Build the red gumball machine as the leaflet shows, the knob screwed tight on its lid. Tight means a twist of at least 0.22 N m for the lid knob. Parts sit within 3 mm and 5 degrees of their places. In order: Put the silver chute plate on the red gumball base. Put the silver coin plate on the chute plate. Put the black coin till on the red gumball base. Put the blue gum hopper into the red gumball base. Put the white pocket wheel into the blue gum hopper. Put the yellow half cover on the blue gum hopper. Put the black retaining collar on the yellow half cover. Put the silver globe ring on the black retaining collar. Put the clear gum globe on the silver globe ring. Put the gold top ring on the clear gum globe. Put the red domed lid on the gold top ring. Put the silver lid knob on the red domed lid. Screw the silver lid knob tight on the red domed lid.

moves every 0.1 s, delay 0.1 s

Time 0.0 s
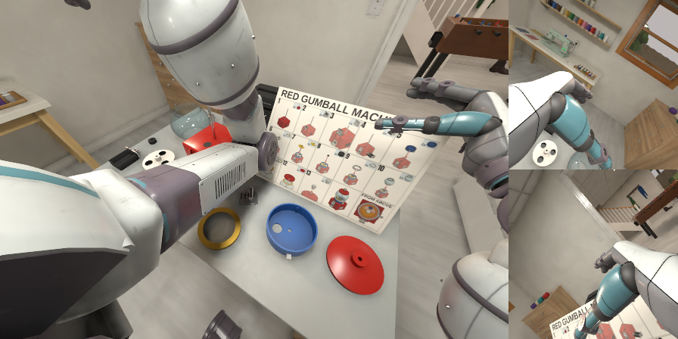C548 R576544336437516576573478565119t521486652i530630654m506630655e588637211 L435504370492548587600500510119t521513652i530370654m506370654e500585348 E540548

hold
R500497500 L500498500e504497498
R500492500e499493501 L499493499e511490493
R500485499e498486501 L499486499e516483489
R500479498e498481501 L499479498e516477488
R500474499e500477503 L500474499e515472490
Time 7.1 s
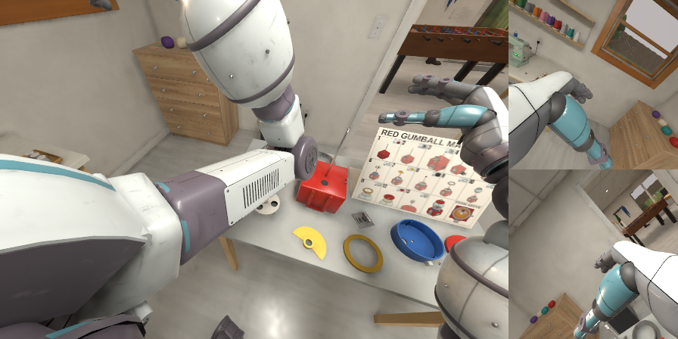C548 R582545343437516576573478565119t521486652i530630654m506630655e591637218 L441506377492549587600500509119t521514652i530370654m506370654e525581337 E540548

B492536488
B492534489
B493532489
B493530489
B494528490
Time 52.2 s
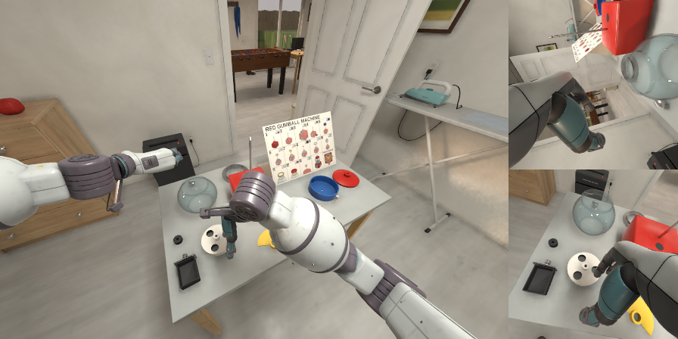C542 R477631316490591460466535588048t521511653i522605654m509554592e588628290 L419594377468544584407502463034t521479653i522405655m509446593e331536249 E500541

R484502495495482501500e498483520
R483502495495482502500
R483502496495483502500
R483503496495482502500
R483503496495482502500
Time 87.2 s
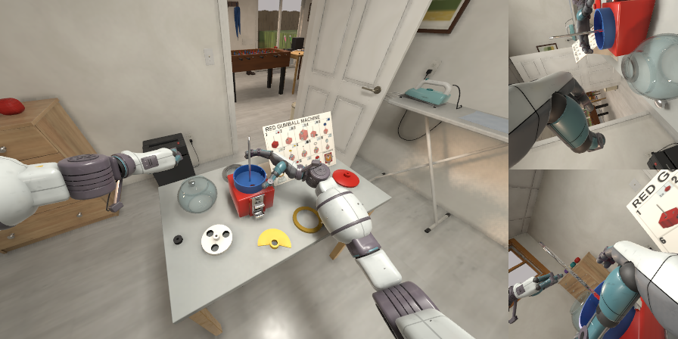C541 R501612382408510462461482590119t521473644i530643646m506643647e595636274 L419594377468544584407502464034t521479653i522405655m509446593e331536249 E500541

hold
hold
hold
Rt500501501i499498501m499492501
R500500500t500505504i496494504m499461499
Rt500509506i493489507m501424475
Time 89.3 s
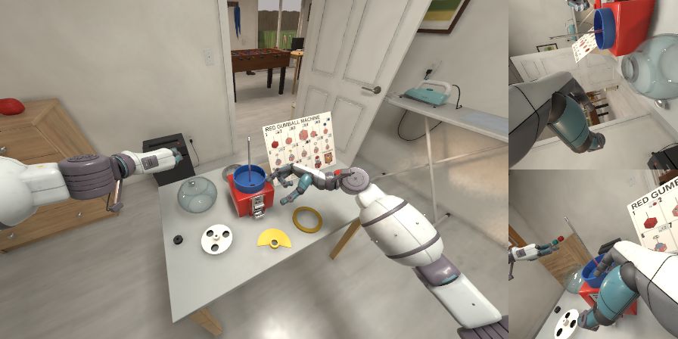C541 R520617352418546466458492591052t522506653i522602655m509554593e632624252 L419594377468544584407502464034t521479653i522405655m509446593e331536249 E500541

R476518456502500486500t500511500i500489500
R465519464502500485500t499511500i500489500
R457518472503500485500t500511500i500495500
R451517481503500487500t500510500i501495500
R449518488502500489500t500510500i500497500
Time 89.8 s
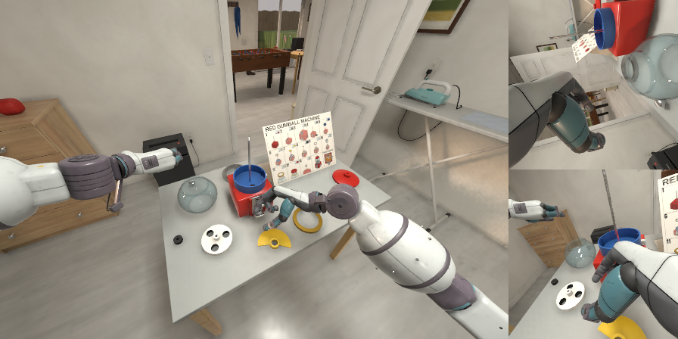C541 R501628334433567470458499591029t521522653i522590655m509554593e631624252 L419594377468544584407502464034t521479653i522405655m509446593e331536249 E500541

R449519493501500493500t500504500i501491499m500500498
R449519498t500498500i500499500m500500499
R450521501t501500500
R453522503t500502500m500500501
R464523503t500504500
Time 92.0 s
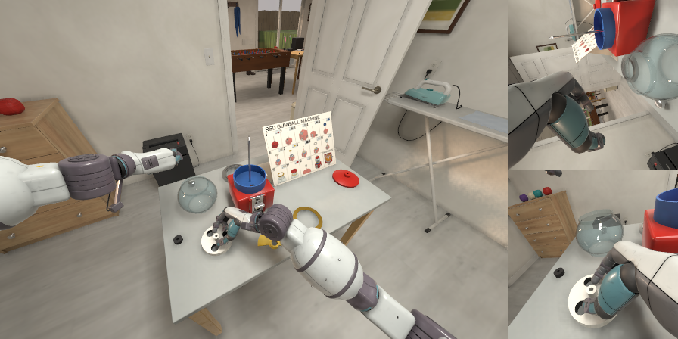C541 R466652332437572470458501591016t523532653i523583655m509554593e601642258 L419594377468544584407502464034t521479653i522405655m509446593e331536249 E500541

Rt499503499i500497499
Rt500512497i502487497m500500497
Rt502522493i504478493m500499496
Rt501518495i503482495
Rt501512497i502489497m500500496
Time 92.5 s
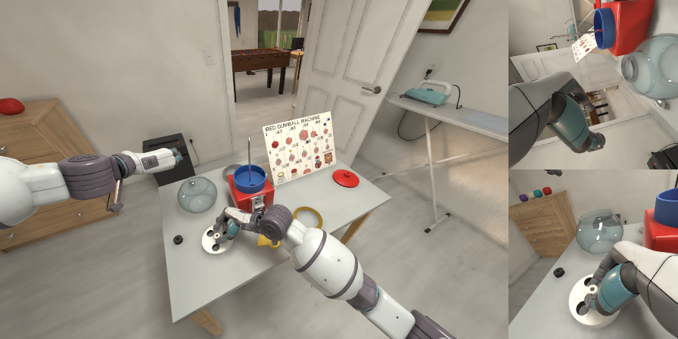C542 R466652332437572471458501591004t522539653i524575654m509553589e601642258 L419594377468544584407502464034t521479653i522405655m509446593e331536249 E500541

Rm500500496
Rm500500496
Rm500500496
hold
R500498500m500500496
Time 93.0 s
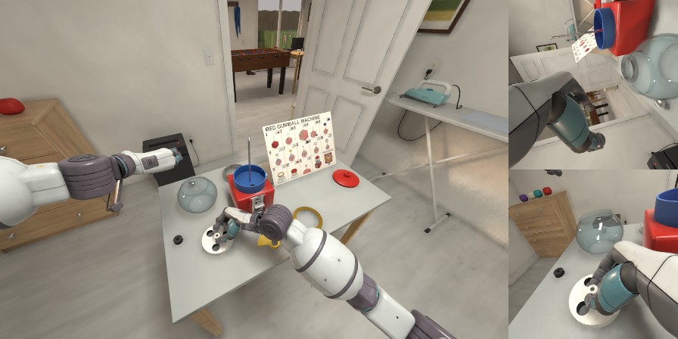C542 R466652332437572471458501591005t522539653i525576654m509554584e601642258 L419594377468544584407502464034t521479653i522405655m509446593e331536249 E500541

R500487500
R501474501500502500500i501489496m500501497
R502461503500505500500t502513496i501487496m500501498
R504454504500508500500
R506449507500510500500t502516495i502484495m500501498
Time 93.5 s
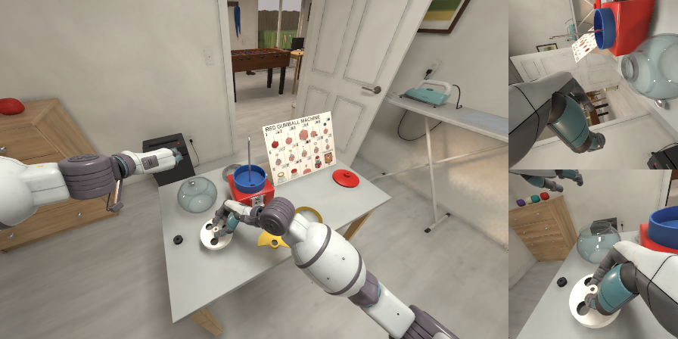C542 R467637334435572475465501594005t522540652i524576654m509555580e599641261 L419594377468544584407502464034t521479653i522405655m509446593e331536249 E500541

R508448509500511500500t503519494i503481493
R508447512500511500500t503522493i504478492m500501499
R509449513500511500500t504525491i505475490e489491526
R510449514500511500500t504528490i505473489
R510449515500510500500
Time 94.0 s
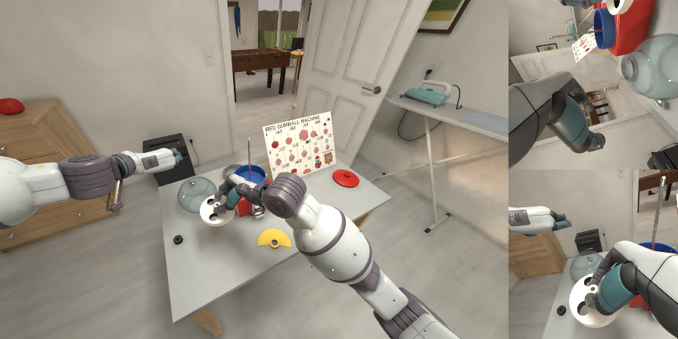C542 R472609341431572489485501599004t522541652i527575654m509556578e594638273 L419594377468544584407502464034t521479653i522405655m509446593e331536249 E500541

R510450516500510499500t504528490i502472488
R511450517500511499500t506527490i503472488
R512451518500511500500t507524491
R513452519500511500500t503515495i498486494e488475537
R513453520500511499500t505512496i502489496
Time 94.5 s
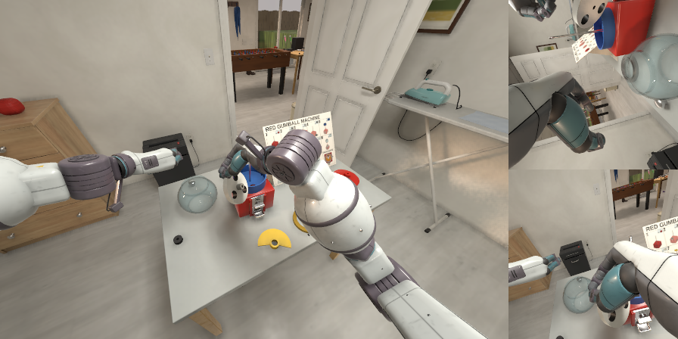C541 R478582351430572503505501600000t518551649i526563651m509556578e586628291 L419594377468544584407502463034t521479653i522405655m509446593e331536249 E500541

R514453522500510499500t503490504i498511504m500499514
R515455524500508500500m500499511
R515459525500506500500
R509475516t501496501m499500505
Rm500500503
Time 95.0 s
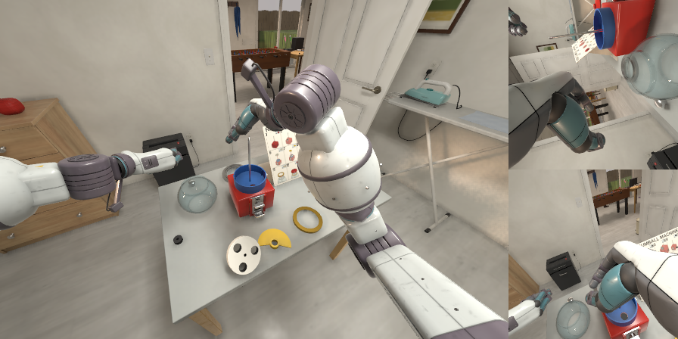C542 R485560363432572512518502598002t521542653i524574655m509554590e582614306 L419594377468544584407502464034t521479653i522405655m509446593e331536249 E500541

R500501500
R500500500m500500501
hold
hold
hold
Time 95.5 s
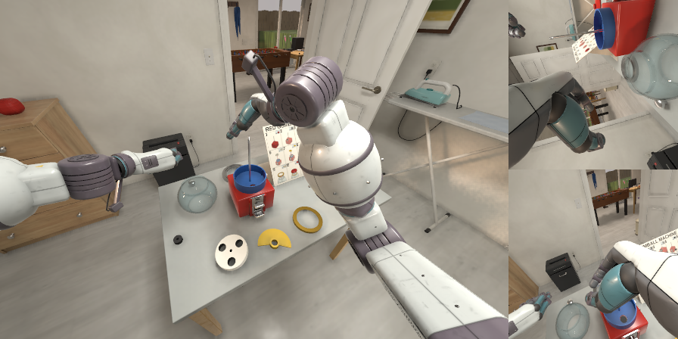C542 R485560363432572512518501598002t521542653i524574655m508554593e582614307 L419594377468544584407502464034t521479653i522405655m509446593e331536249 E500541

hold
hold
hold
hold
hold
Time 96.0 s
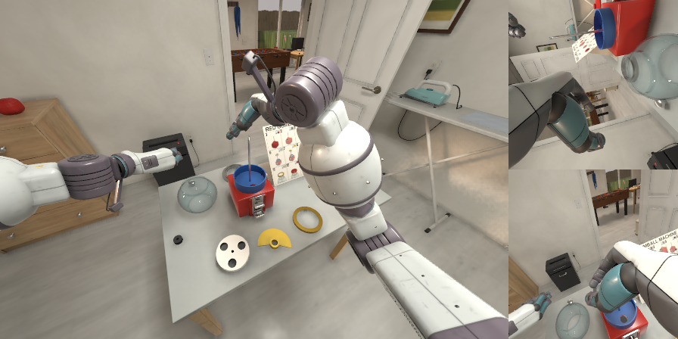C542 R485560363432572512518501598002t521542653i524574655m508554593e582614307 L419594377468544584407502464034t521479653i522405655m509446593e331536249 E500541

hold
hold
hold
hold
hold
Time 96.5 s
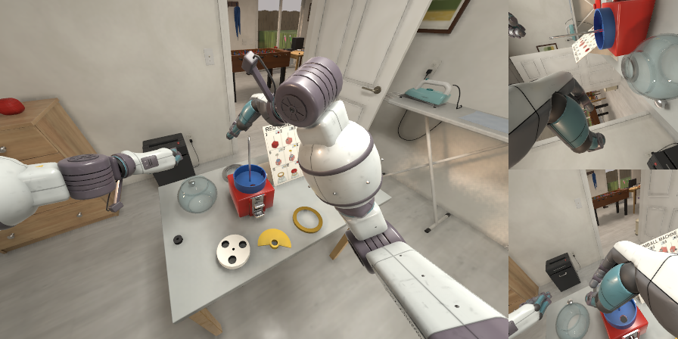C542 R485560363432572512518501598002t521542653i524574655m508554593e582614307 L419594377468544584407502464034t521479653i522405655m509446593e331536249 E500541

hold
hold
hold
hold
hold
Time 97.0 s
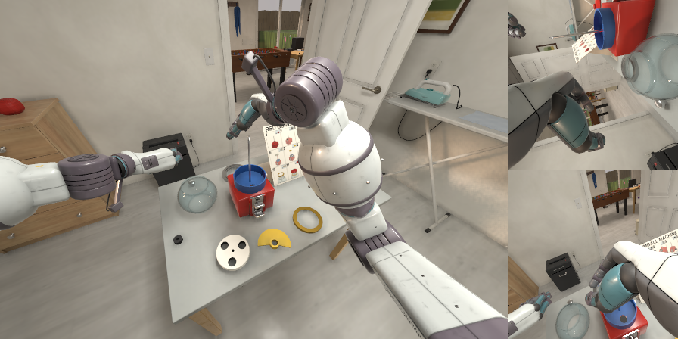C542 R485560363432572512518501598002t521542653i524574655m508554593e582614307 L419594377468544584407502464034t521479653i522405655m509445593e331536249 E500541

hold
hold
hold
hold
hold
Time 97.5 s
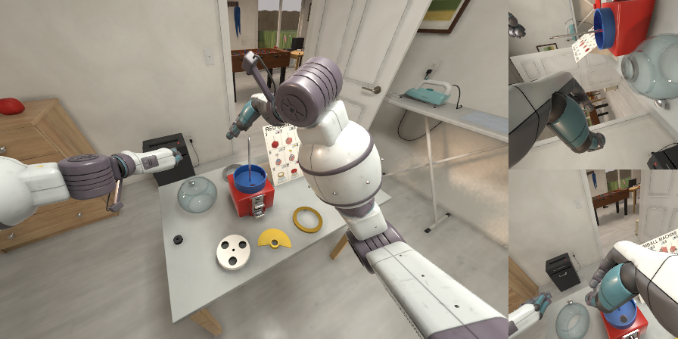C542 R485560363432572512518501598002t521542653i524574655m508554593e582614307 L419594377468544584407502464034t521479653i522405655m509446593e331536249 E500541

hold
hold
hold
hold
hold
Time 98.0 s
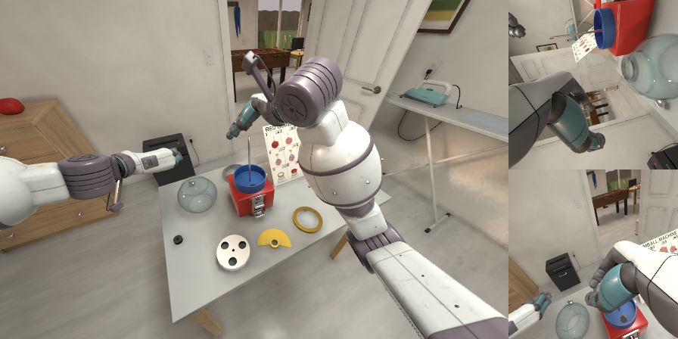C542 R485560363432572512518501598002t521542653i524574655m508554593e582614307 L419594377468544584407502464034t521479653i522405655m509446593e331536249 E500541

hold
hold
hold
hold
hold
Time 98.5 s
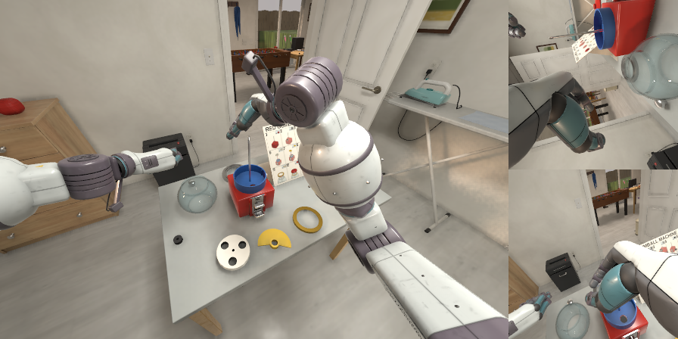C542 R485560363432572512518501598002t521542653i524574655m508554593e582614307 L419594377468544584407502464034t521479653i522405655m509446593e331536249 E500541

hold
hold
hold
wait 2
Rt500497501i499505501m500500501
Rt499478504i499528501m499504512
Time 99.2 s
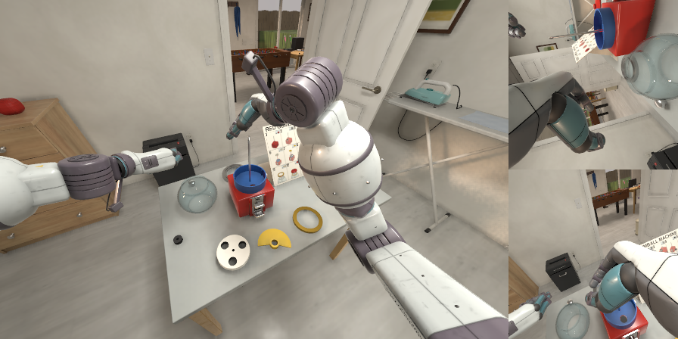C542 R485560363432572512518501598002t521542653i524575655m508554593e582614307 L419594377468544584407502464034t521479653i522405655m509446593e331536249 E500541

Rt497450499i497558492m497534540
Rt498430485i503573479m497573543
Rt501434474i505554479m498595526
Rt501461480
Rt502481485i505513490
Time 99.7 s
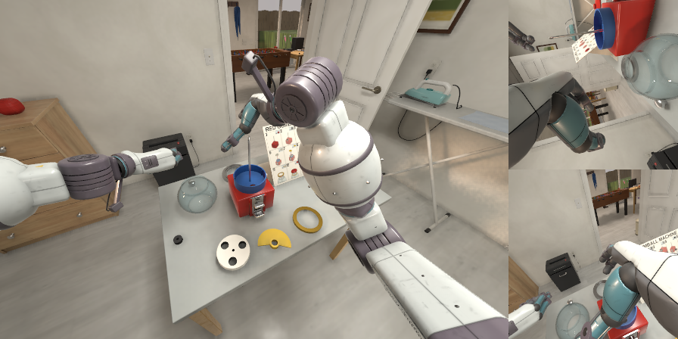C542 R485560363432572512518501598119t517467640i527653636m505645638e582614307 L419594377468544584407502464034t521479653i522405655m509446593e331536249 E500541

Rm501515493
hold
hold
R500503495503503501500t500507508i500497504m500497504
R500506489507506502500t500512510i500493507m500492508
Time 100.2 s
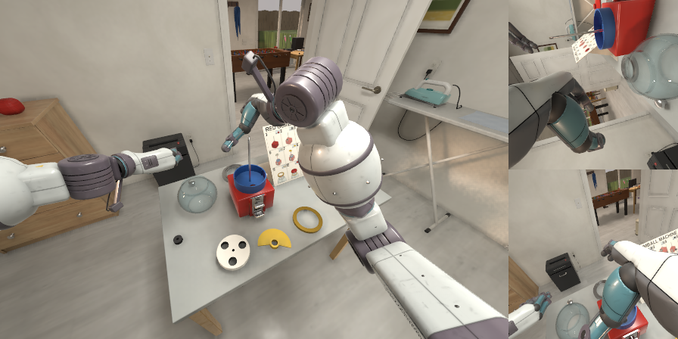C542 R485561362432571514520500598119t521457631i530659631m506659632e582615306 L419594377468544584407502464034t521479653i522405655m509446593e331536249 E500541

R499510484511509503500t500512510i500490510m500489511
R499513482514511503500t500509506i500489510m500489510
R499516481515511501500t500509506i500488509m500489509
R499516481516511500500i500488508m500489508
R498517483516510499500i500488508m500488508e508520473
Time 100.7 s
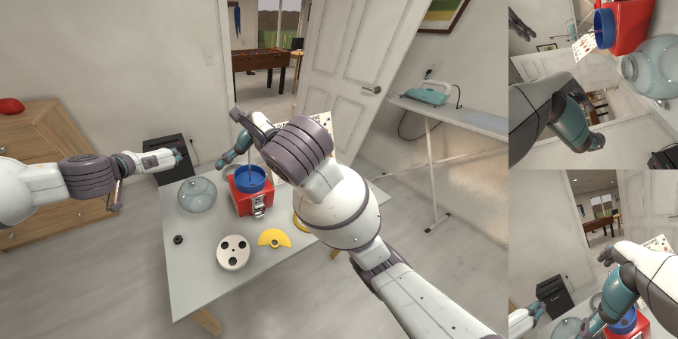C541 R485567354435562544538476589119t521473644i529643645m506643647e585627293 L419594377468544584407502464034t521479653i522405655m509446593e331536249 E500541

R497518483516509497500t500503502i500490507m500495504e508518474
R498518484516509496500t500502501i501496503m500495503e508517475
R498518485516509495500t500504502i501496502m500497501e507516475
R498518485516508494500t500507503e508513476
R498519486516507492500t500501500i500496502m500497501e509511477
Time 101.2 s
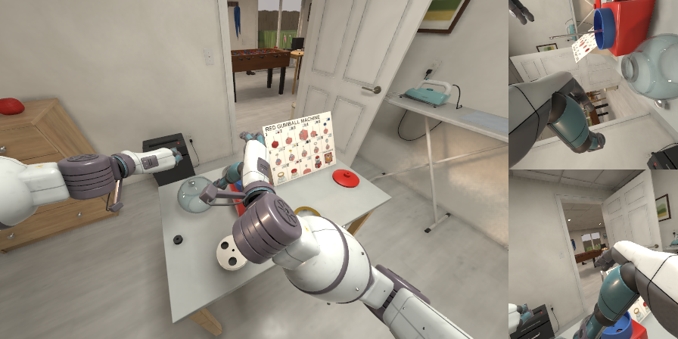C542 R485576347450549571548448570119t521479648i530633652m506634652e589636279 L419594377468544584407502464034t521479653i522405655m509446593e331536249 E500541

R498519487515507491500t500509502i499491503m500494501e510509480
R498518487515506491500t500501501i499500500m499500500e511506482
R498519486515505489500t500501501i500500499m499500500e513504484
R499519487514504488500t500499501i500505498m500503500e514502486
R499519488513504488500e514500489
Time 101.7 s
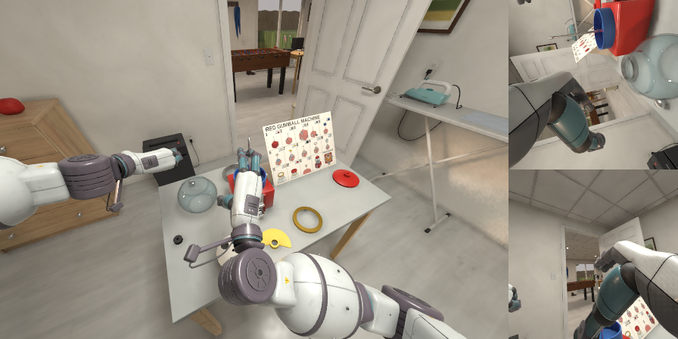C542 R484585340466535588542422547119t521482649i530631652m505632653e595639270 L419594377468544584407502464034t521479653i522405655m509446593e331536249 E500541

R499519488513504487500e514498491
R499519488513503486500e515497493
R499519489512502485500e516496494
R499519489511502485500e516494495
R499519489510501485500e516493497
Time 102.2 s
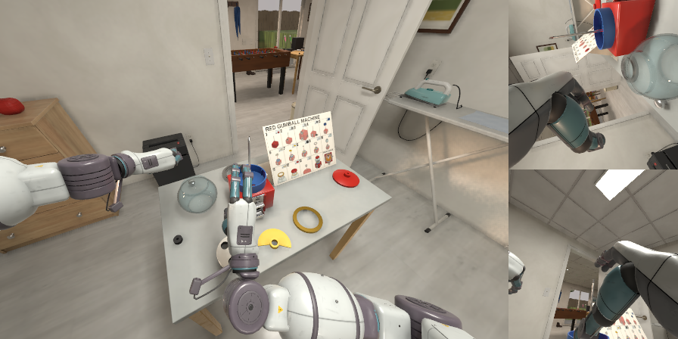C542 R484595333479520596521405524119t521484650i530633652m506633653e603638266 L419594377468544584407502464034t521479653i522405655m509446593e331536249 E500541

R500519489510501484500e517492497
R500519489509501483500e517492498
R499518489509500483500
R500519490508500483500
R500519490507499483500
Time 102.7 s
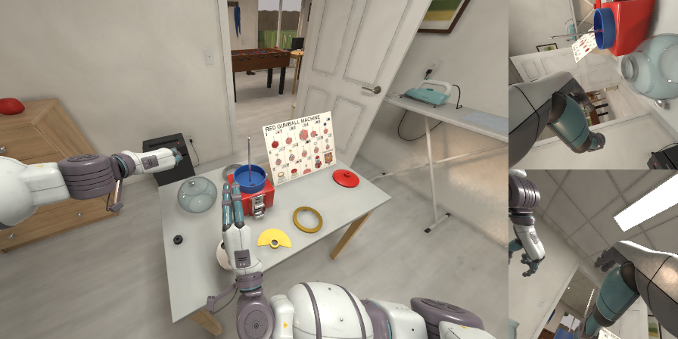C542 R484604327485508599490401507119t521484650i530633652m506633653e611634264 L419594377468544584407502464034t521479653i522405655m509446593e331536249 E500541

R500519490507499483500
R500519489507499482500e517488501
R501518490506499482500e518487501
R500518490505498482500e517487499
R500519490505498482500e516487499
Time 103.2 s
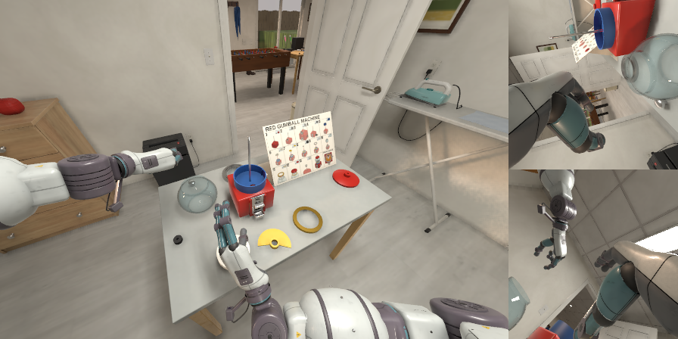C542 R484614321485501599458410494119t521484650i530633652m506633653e620628263 L419594377468544584407502464034t521479653i522405655m509446593e331536249 E500541

R501519491504498481500
R501519491503498481500
R500518491503498481500
R500518491503498482500
R500519491503497482500e513488501
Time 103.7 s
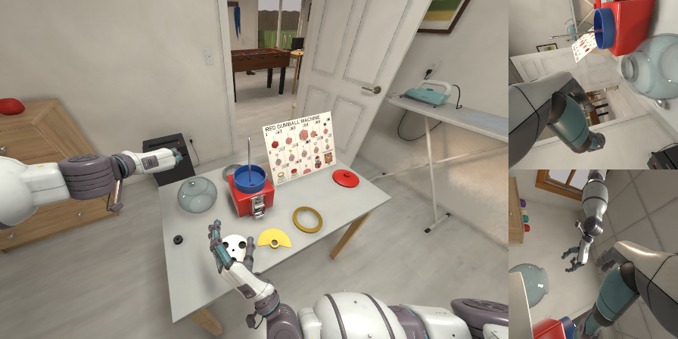C542 R484624316482500598429430487119t521484650i530633652m506633653e628622262 L419594377468544584407502464034t521479653i522405655m509446593e331536249 E500541

R500519492502497481500e512488502
R500519493501497481500e511489500
R500519494501497481500e510491499
R499519494501497481500e508492501
R499519495500498481500e506492503
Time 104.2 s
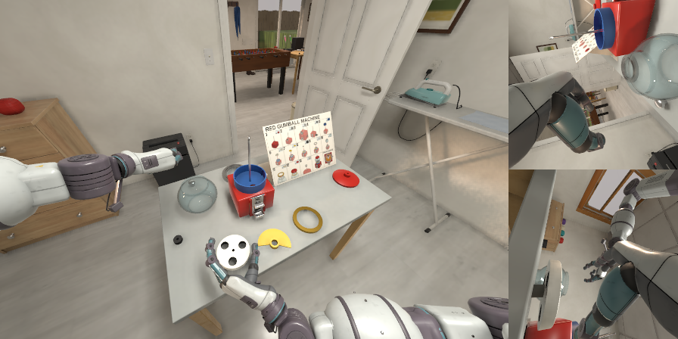C541 R484635312477503597410460481119t521484650i530633652m506633653e633617262 L419594377468544584407502464034t521479653i522405655m509446593e331536249 E500541

R499519497500498481500
R499520499500497481500
R499520501499497481500
R498518503499498482500
R498513504499498486500e496492518
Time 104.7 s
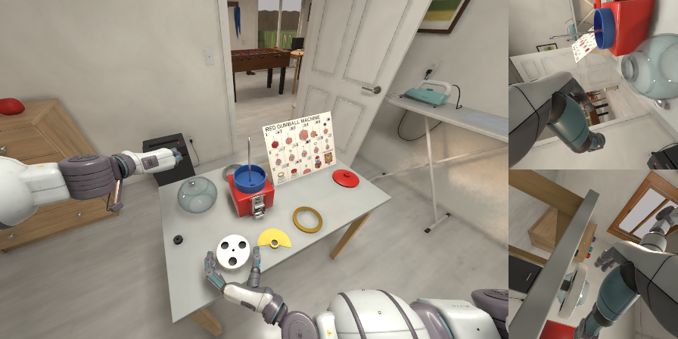C541 R483646312476511596403494477119t521484650i530633652m506633653e633614266 L419594377468544584407502464034t521479653i522405655m509445593e331536249 E500541

R499509503499498490500
R500505502499499495500
hold
hold
hold
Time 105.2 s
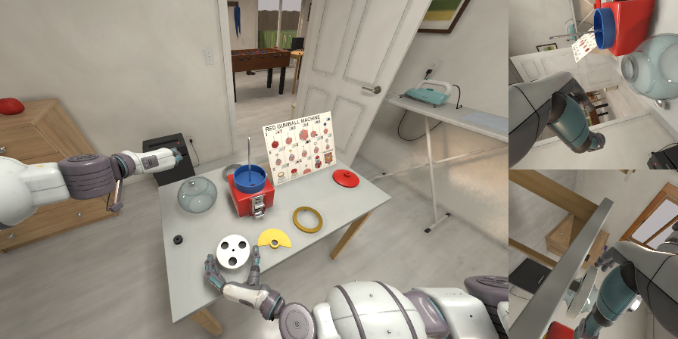C541 R483648313476514596403502475119t521484650i530633652m506633653e633612270 L419594377468544584407502464034t521479653i522405655m509446593e331536249 E500541

hold
R499506505
R498513509500499500500
R498514509
R498511507
R499506503
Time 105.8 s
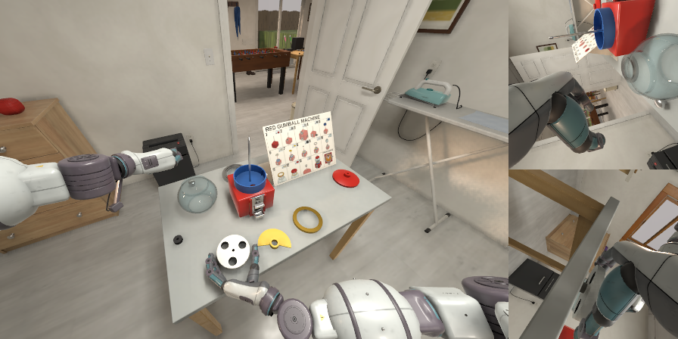C542 R482653316475514596403502474119t521484650i530633652m506633653e631613270 L419594377468544584407502464034t521479653i522405655m509445593e331536249 E500541

hold
R500500500
Rt500501501i500499501m500498501
Rt500504502i500496502m500494501
Rt500507503i500492503m500491501
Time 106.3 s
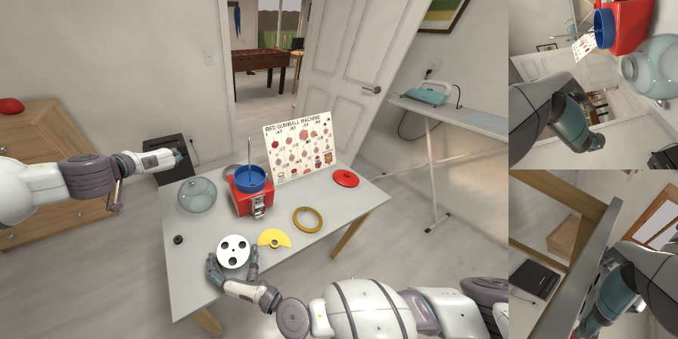C542 R482654316475514596403502474119t521484651i530632653m506631654e631613270 L419594377468544584407502464034t521479653i522405655m509446593e331536249 E500541

Rt500510502i500489502m500490500
Rt500506502i500496502m500499501
Rt500517504i500490503m500497501
Rt501529504i500484504m500493501
Rt501530504i499480504m500491501
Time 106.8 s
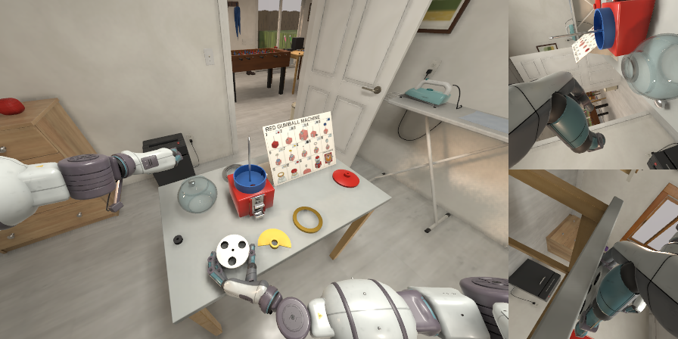C542 R482654316475514596403502474112t521493654i530627655m506625655e631613270 L419594377468544584407502464034t521479653i522405655m509445593e331536249 E500541

Rt501531503i499475504m500489500
Rt501530503m500489500
hold
R500498500t501532503i499479503
R500490500499500501500
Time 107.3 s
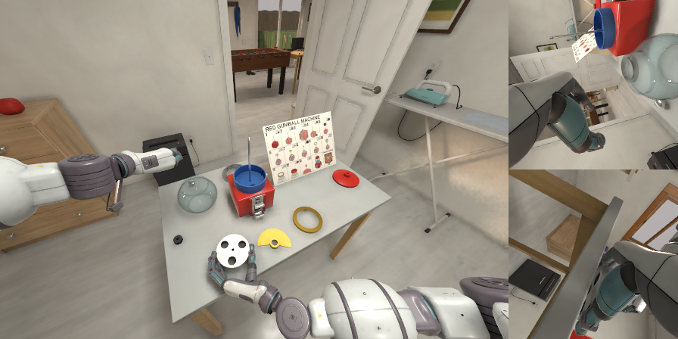C542 R482654316475514596403502474109t522493654i530623655m506623655e631613270 L419594377468544584407502464034t521479653i522405655m509446593e331536249 E500541

R500482500498500503500e503493505
R500483500495501508500
R499486499493501512500
R498488499491502515500
R498488499490502516500
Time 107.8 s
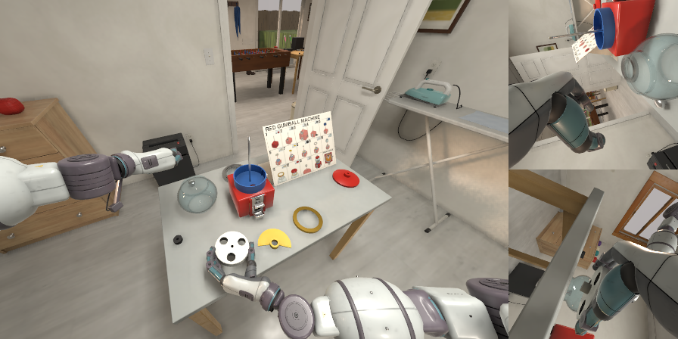C542 R482646316474520594404483477109t522493654i530623655m506623655e633613268 L419594377468544584407502464034t521479653i522405655m509446593e331536249 E500541

R498489498491502516500e501507488
R498489499491502516500
R497489499491502516500
R497489498491502516500
R497489497491502516500
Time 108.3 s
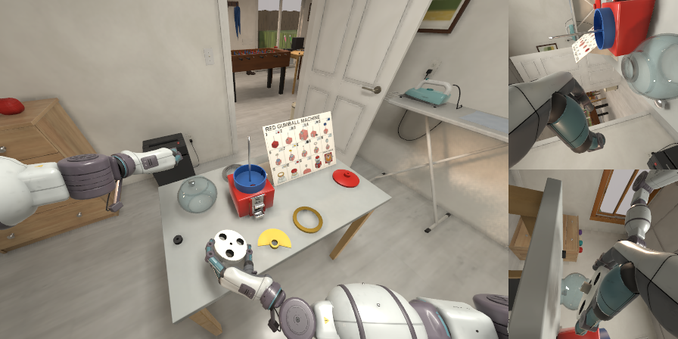C542 R480640315470529591413452487109t522493654i530623655m506623655e633617261 L419594377468544584407502464034t521479653i522405655m509446593e331536249 E500541

R496490497491502516500e496508492
R496490498491502516500
R496490498490502516500
R496490498490502516500
R496490497491502516500
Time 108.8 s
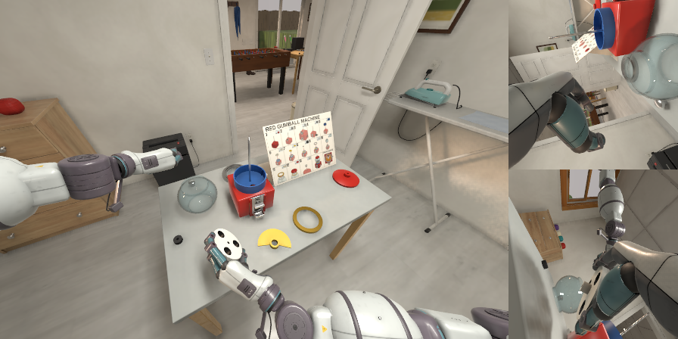C542 R478635314464536586431427501109t522493654i530623655m506623655e631622256 L419594377468544584407502464034t521479653i522405655m509446593e331536249 E500541

R495491497491502516500e492511494
R495492497491502516500e491511495
R494492497491502516500e490512493
R494493496490503515500e489513491
R493493496490503515500t500531504i498480503m501490501e487513491
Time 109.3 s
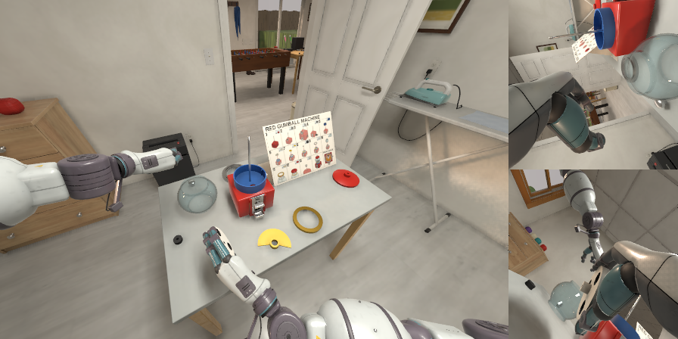C542 R475631312456539581456412518109t522493654i530623655m506623655e626628252 L419594377468544584407502464034t521479653i522405655m509446593e331536249 E500541

R493494495491502516500e487514491
R493496495491502516500e486515490
R492498495491502516500e485515489
R492498495491502516500e484514490
R492501495490502516500e484515489
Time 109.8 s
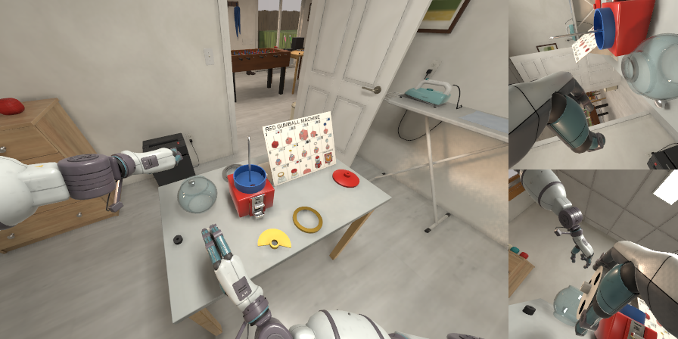C542 R470629309447538576485408536110t521493654i530623655m506623655e619636247 L419594377468544584407502464034t521479653i522405655m509446593e331536249 E500541

R492503495490502515500e483515488
R492504495490503515500e483514487
R493505495491503516500e483513487
R493507496491502516500
R494508496490502516500
